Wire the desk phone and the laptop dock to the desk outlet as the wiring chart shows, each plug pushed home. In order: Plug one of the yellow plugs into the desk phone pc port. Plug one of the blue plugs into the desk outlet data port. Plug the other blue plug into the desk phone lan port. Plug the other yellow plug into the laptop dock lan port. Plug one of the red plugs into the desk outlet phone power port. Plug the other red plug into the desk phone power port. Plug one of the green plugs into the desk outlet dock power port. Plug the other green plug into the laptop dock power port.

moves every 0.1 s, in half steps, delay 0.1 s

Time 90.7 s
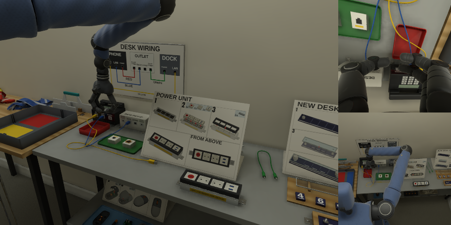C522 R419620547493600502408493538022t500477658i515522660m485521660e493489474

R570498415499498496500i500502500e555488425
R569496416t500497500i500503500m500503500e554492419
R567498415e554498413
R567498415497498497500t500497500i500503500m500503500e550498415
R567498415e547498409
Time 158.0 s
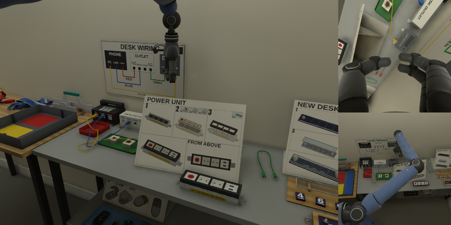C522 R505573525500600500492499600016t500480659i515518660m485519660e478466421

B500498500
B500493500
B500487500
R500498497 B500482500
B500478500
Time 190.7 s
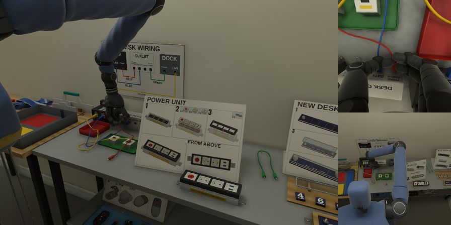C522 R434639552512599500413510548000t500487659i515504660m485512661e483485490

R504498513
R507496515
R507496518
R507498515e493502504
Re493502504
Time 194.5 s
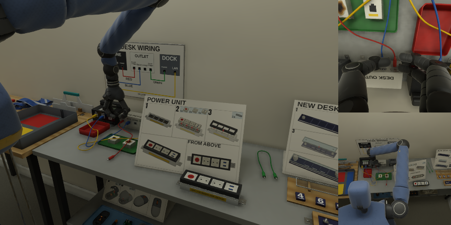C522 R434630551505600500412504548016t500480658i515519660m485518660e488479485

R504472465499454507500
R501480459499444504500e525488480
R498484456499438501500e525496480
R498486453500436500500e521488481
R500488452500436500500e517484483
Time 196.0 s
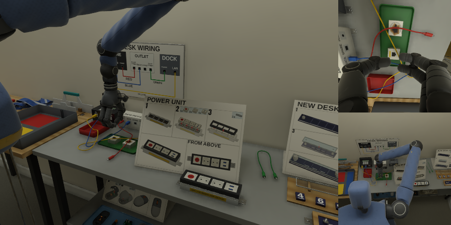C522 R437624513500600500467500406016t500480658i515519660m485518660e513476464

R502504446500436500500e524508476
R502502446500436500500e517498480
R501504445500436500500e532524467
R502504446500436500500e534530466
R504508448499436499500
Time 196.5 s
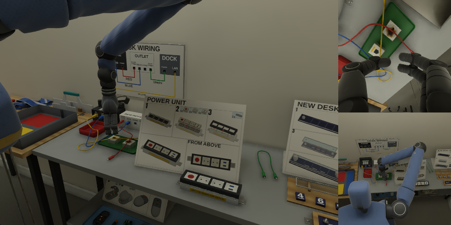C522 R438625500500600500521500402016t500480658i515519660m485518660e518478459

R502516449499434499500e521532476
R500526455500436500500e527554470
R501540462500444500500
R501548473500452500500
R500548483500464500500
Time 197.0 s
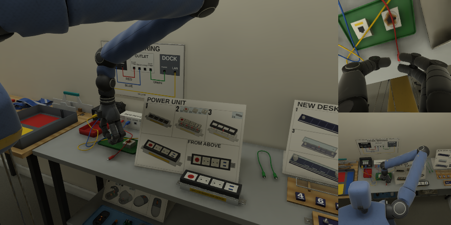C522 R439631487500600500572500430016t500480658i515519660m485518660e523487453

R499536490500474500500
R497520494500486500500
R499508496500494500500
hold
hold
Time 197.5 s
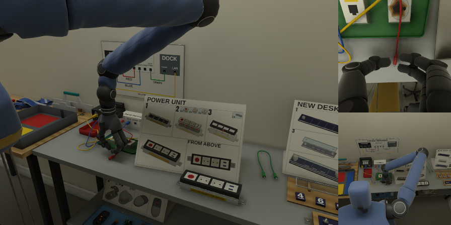C522 R439640484500600499585500447016t500480658i515519660m485518660e523493453

hold
hold
hold
R496498501
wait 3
R499512496506506497500t500501500i500499500
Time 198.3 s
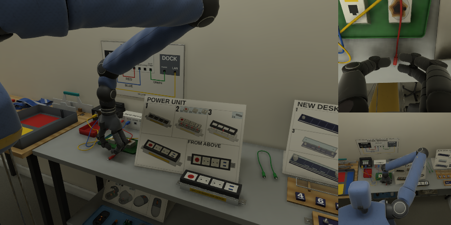C522 R439640485500600499585500447016t500480658i515519660m485518660e523494453

R500528494508512494500t500503499i500498499m500498499e515560479
R501532496508510494500t500501500i500499500m500499500e511564480
R501526496504506496500e504542490
R499520499e504522496
R497514500e501516496
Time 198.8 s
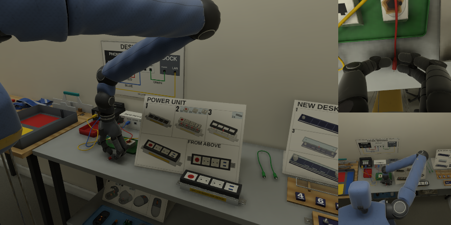C522 R440647484503600504581500442014t500481658i515518660m485517660e524504451

R497508497e506508494
Re503504494
Rm500501501
Rt500503500i500496500m500497501
Rt500504500
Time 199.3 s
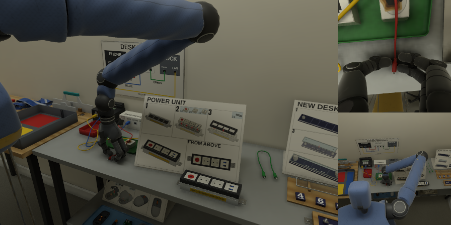C522 R440648484503600504581500442013t500481658i515518660m485517659e524505451

Rt500504500i500495500m500496501
Rt500504500i500495500m500496501
Rt500500501i500495500m500500501
Rt500498500i500495500m500502501
Ri500495500
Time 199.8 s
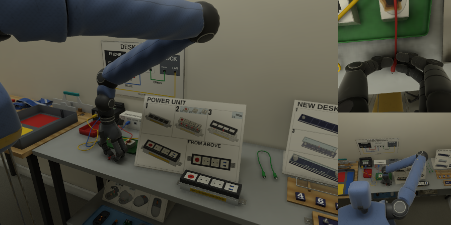C522 R440648484503600504581500442005t500485659i515512660m485513660e524505451

Ri500494500
Ri500494500m500501501
Ri500498499
Rt500503499m500499500
Rt500505499i500498498m500498500
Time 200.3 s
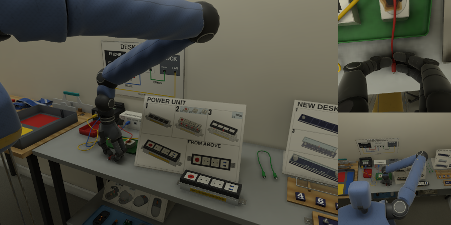C522 R440648484503600504581500442005t500483658i515506661m485514659e524505451

hold
R499494499
R499490499
R497484500
R496480499t500502499
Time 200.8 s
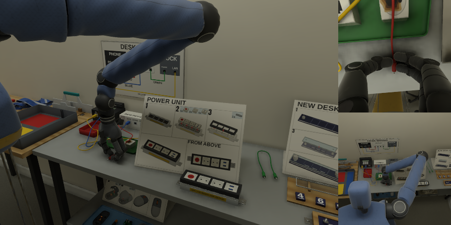C522 R440648484503600504581500442003t500485658i515507660m485514660e524505451

R496480499
R499482499
R497486500
R497490500
hold
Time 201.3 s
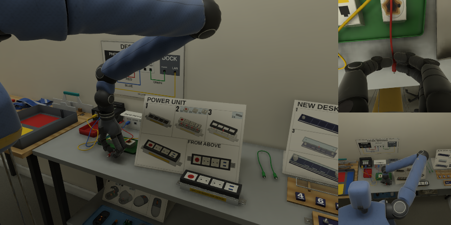C522 R440644484503600504581500442003t500485659i515507660m485514660e525502451

hold
hold
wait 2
R497470503496508504500e511478489
R496442510493520507500t500504498i500496498m500496498e514458486
R492428520494540506500t500506497i500495497m500495497e507456493
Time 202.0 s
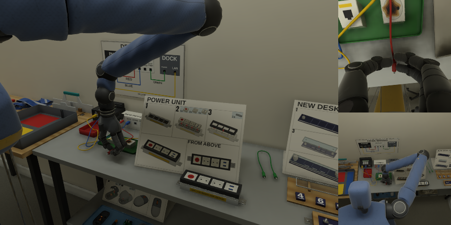C522 R440639485501600502579500438003t500485659i515507660m485514660e525500450

R488428530497556503500i500494497m500494497e499460501
R483432537499564501500t500507496
R483434540500566500500i500494496m500494497
R481446540499566499500
R479456541499564499500
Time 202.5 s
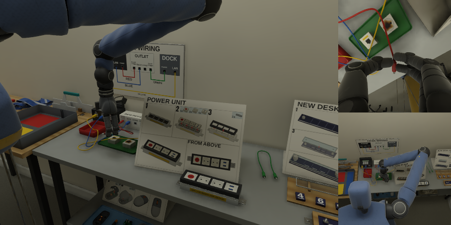C522 R437622493500600501535501406002t500486658i515506660m485514660e525489451

R478468543500564500500i500494497e485488521
R476478544500566500500e482496524
R475486545500566500500e480506526
R474492547500564500500e480514526
R474492550500564500500e479512527
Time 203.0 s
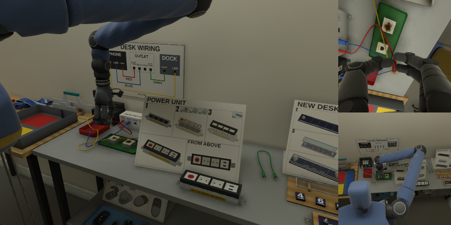C522 R430615507500600500469500405001t500486658i515506660m485514660e517487460

R472498548500564500500e478516528
R471500547501564499500e478518528
R472500548501564499500e473514530
R472500548500566500500e466488534
R474498550501566501500e465480533
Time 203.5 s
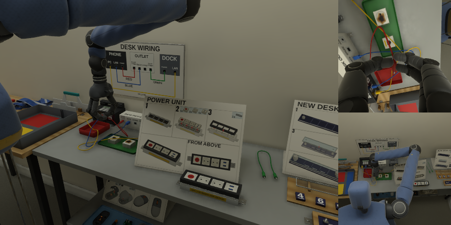C522 R424616519500600500424500435001t500486658i515506660m485514660e511490468

R472500548503564500500e468502530
R472500545501564499500e475520526
R476500541500558500500e475526523
R478500537501548501500e480524517
R482502533501542501500e483518514
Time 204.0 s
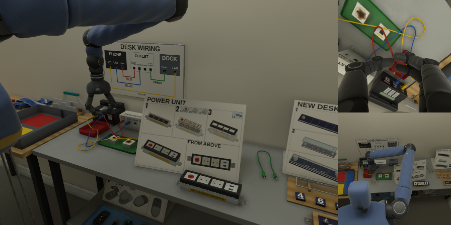C522 R418616532500600500401500487001t500486658i515506660m485514660e502490476

R483504531501538501500
R483506531501536501500
R483514534501536501500
R483522540503536503500
R483530545504534507500
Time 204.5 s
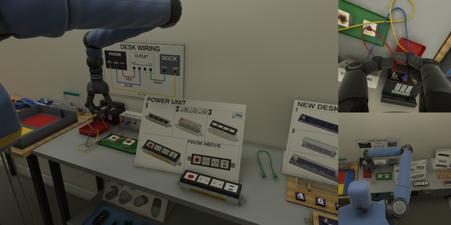C522 R414619541499600501403498523001t500486658i515506660m485514660e497496480

R485544550506532508500
R491554552506528508500
R490556547506522508500
R495550540506516506500
R500542528506510503500e494548497
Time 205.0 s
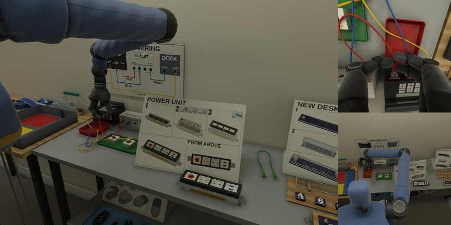C522 R411634556492600505413490548001t500486658i515506660m485514660e493511482

R503532517
R503518508
R500506503t500504498i500496497m500495498
R497500500
hold
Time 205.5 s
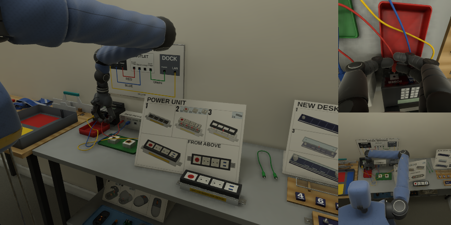C522 R412639558492599507414489549001t500486658i515506660m485514660e492516482

Ri500496498
hold
Rt500506497i500495497m500494497
R500498506499500501500t500509495i500492495m500492496
R503500511497498500500
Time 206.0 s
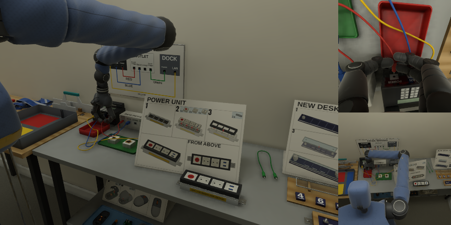C522 R412639559491599507414489549001t500486658i515506660m485514660e492516482

R504500510
R501500504m500491496
R499500501
Rt500507497i500493497m500493497
Rt500505498i500495498m500495498
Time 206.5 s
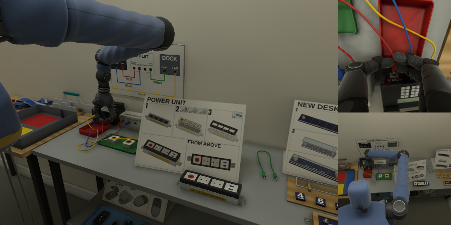C522 R413640560491599506413489549000t500486658i515506660m485513660e491516483

Rt500503499i500497498m500497498
Ri500497498
Ri500497498m500496498
R500498500500498500500
R503498503500496500500t500505498i500496498
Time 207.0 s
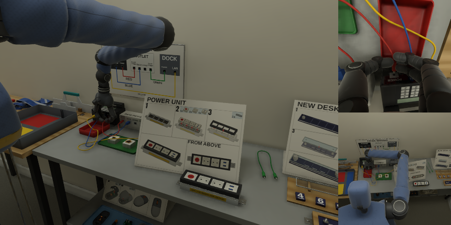C522 R413640560491599506413489549001t500486658i515506661m485513660e491516483

R501498504499496499500
R500498506t500506497i500495497m500495498
R499498507
R500498506t500506496i500494496m500494497
R500498506t500507496m500494497
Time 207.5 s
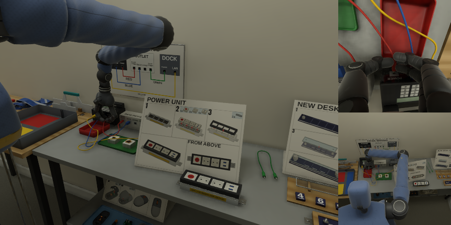C522 R414640561491599505412490547000t500486658i515506661m485513660e491516483

Ri500493496m500493497
R500498506t500508496
hold
Rt500509495i500492495m500492496
R499498501
R497498497
R494498492t500510494i500491495m500491495
R493498490497500500500
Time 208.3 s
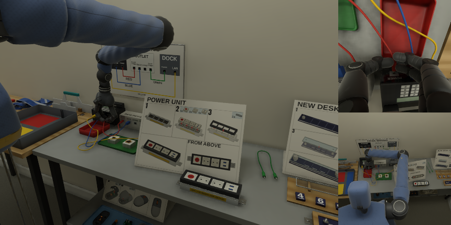C522 R414640561491599505412490547000t500486658i515505660m485513660e491516483

R496494493482498510500i500492495
R499488499468496516500
R500490503473496513500t500511494i500491495m500490495e462492527
R497494503485498507500t500512493i500490494m500489495e473484519
R499494499m500490495
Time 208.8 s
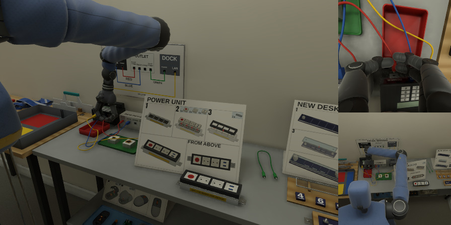C522 R413639560483598488412490547000t500486658i515505660m485513660e486514487

Rt500510494i500492495m500491495
hold
hold
R497502500518502490500
R496502499534504483500
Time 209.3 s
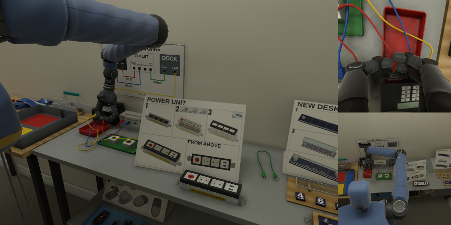C522 R413638560483598488412490547000t500486658i515505660m485513661e487514486

R497498497527502487500t500511494i500491495m500490495
R501496501t500512493i500490494m500489494
R501498507t500510494i500492495m500491495
R500498506
R497498503
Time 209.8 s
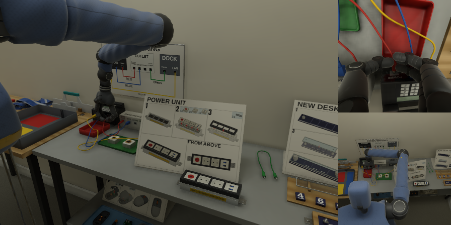C522 R414639561490599503412490546000t500487658i515505661m485513660e490513484

R499498501t500512494i500490494m500490495
Rt500513492i500489493m500489494
Rt500514491i500488492m500488493
hold
R499498501
R500498503
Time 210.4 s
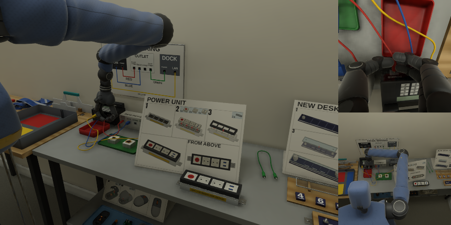C522 R414639562490599503412490546000t500487659i515505661m485513660e490513484

R501498507
R503498508
R504498513
R506498517
R507496515501502499500
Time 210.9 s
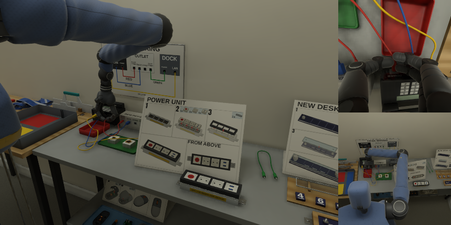C522 R414639563490599503412490546000t500487658i515504661m485512660e489513484

hold
R503496508
hold
hold
R501496504
R500496500
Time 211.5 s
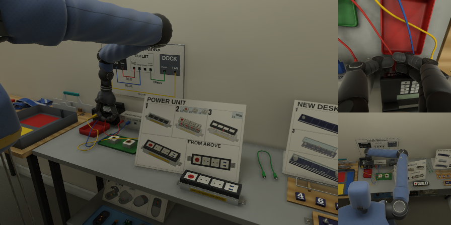C522 R415639564490599504412490547000t500487659i515504661m485512660e489514485

R499496499
R497496497
hold
Rt500513492i500490493m500489494
Rt500510495i500492495m500491496
hold
Rt500510494
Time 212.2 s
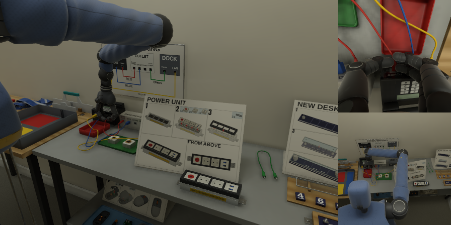C522 R415639563490599504412490547000t500487659i515505661m485512661e490513484

R500496500
hold
R499498501t500506495i500497496m500494496
Rt500499498i500506498m500501498
Rt500494500i500510499m500505500
Rt500493501i500513500m500506500
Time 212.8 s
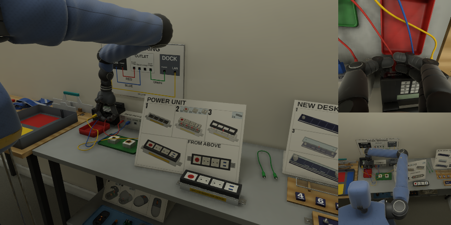C522 R415639563490599504412490547003t500486658i515508660m485513660e489514484

Rt500493501m500506500
Rt500497500i500505500m500505500
Rt500500499
Rt500501500m500503501
hold
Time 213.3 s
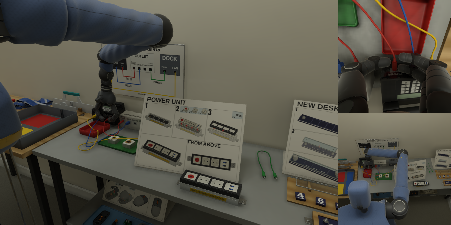C522 R415639564490599504412490547017t500479658i515518660m485519660e490514484

R499494499e497494503
R497484497
R494472494
R494468492499500496500m500499500
R494470489497500494500m500498500
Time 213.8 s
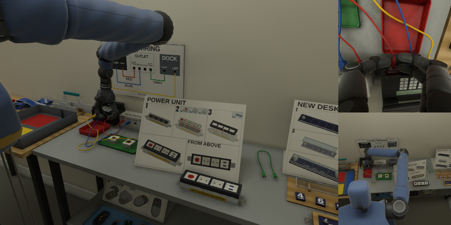C522 R415635563491600504412490547017t500480659i515518660m485521660e490511484

R491472489496500493500
R493474490497500492500
R493480496
R497490497
hold
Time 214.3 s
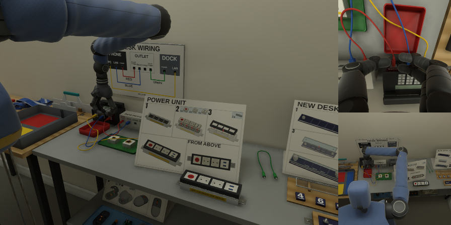C522 R414629561496600502412495547016t500480659i515518660m485519660e488506486

hold
hold
R496498499
hold
hold
R497472492497498494500e487468510
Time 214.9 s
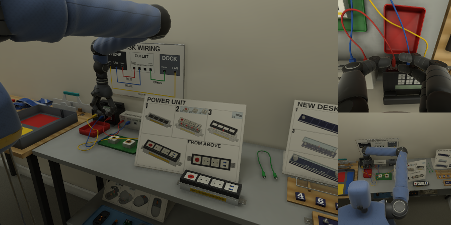C522 R414629561496600502412496547016t500480659i515518660m485519660e488506487

R497444483496494490500e479424516
R497424475499480493500
R498418465497468497500e510424493
R504412459499462499500
R505408458499458499500
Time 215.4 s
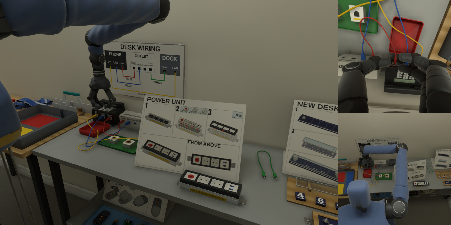C522 R414613555500600500405500531016t500480659i515518660m485519660e489485486

R508408455497456500500
R510410453497454500500e528430469
R518412450497452500500e532430462
R522416446497450500500e534434457
R528424446497450500500
